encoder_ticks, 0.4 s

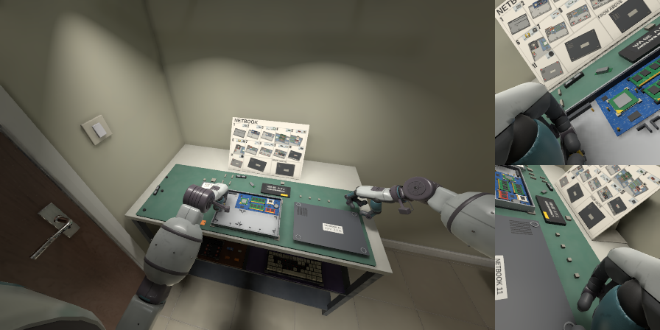R joints 66 60 -74 85 100 -43 -36, 691 -347 52, -5 6 -100, 66 75 1, 10, tips 24 37 133, 26 80 135, 9 54 93. L joints 11 14 -3 114 8 -71 9, 615 252 22, 11 2 -99, -99 0 -11, 0, tips 26 -45 133, 28 -69 135, 9 -56 78. Torso joints 554. Base. Head 13 41. Camera 129 18 722, 74 17 -65, 22 -98 0
2794,2729,1203,3014,3189,1560,1633,10,24,37,133,26,80,135,9,54,93,2178,2211,2011,3347,2139,1239,2146,0,26,-45,133,28,-69,135,9,-56,78,554,0,0,2048,2194,2513

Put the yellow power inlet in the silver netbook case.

2794,2728,1203,3014,3189,1560,1633,10,24,37,133,26,80,135,9,54,92,2174,2197,2012,3351,2108,1236,2166,0,25,-48,131,29,-65,132,9,-56,78,554,0,0,2048,2193,2514
